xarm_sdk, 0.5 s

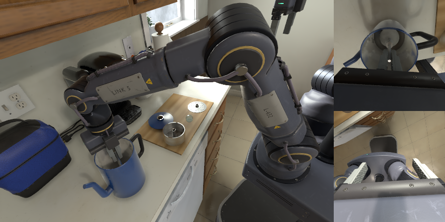R 268 -115 345, 0 0 -100, 0 -100 0, 110. L 371 573 146, 0 0 -100, 0 -100 0, 8. Base. Camera 2 613 549, 65 -44 -62, -62 -77 -11
right.set_servo_cartesian([268.1, -115.0, 344.9, 179.9, 0.1, 0.0])
right.set_gripper_position(850)
left.set_servo_cartesian([371.5, 572.9, 146.2, -179.9, 0.1, 0.1])
left.set_gripper_position(59)
base.move(0.0, 0.0, 0.0)

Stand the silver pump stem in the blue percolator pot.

right.set_servo_cartesian([268.0, -115.2, 344.8, 180.0, 0.1, 0.0])
left.set_servo_cartesian([372.3, 572.3, 145.1, -179.9, 0.3, 0.1])
left.set_gripper_position(175)
base.move(0.0, 0.1, 0.0)
